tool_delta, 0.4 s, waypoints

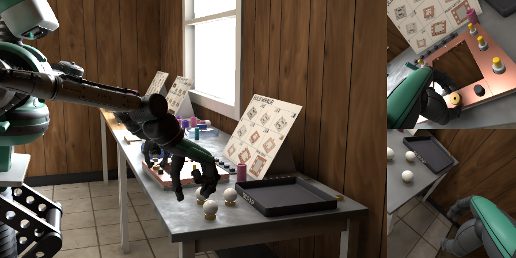R -3 309 875, 0 100 0, 89 0 45, 43, tips 15 18 124, 24 76 126, 6 76 125, -10 40 66, -21 39 60. L -135 405 1455, 0 100 -1, -86 -1 -50, 31, tips 15 -23 124, 24 -69 125, 7 -70 125, -10 -40 66, -21 -39 59. Base. Camera 1222, 0 19 98, 100 1 0

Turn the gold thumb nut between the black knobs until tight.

R500500500500500500499t500500500i500500500m500500500r500500499l500500500 L500500502501499404501t500500500m500500500r500500500l500500500
